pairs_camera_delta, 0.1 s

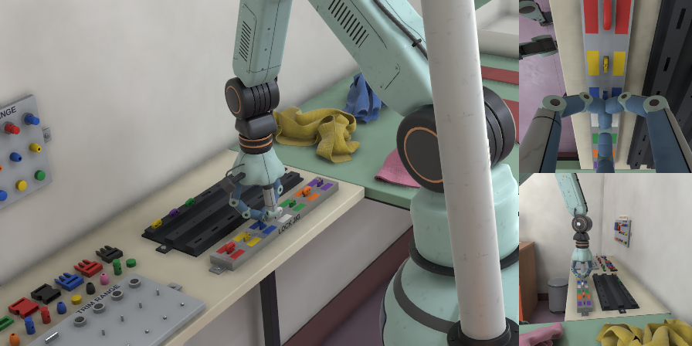R 5 86 1610, 7 88 47, -40 -40 82, 0, tips 0 -7 132, 6 3 132, -7 3 132. Base. Camera 855, -7 -88 -46

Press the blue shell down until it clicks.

position x=+2 y=+11 z=+4 rotation rx=-0.3 ry=+0.1 rz=-0.2 thumb thumb_x=+0 thumb_y=+12 thumb_z=-8 index index_x=-17 index_y=-10 index_z=-14 middle middle_x=+17 middle_y=-9 middle_z=-14
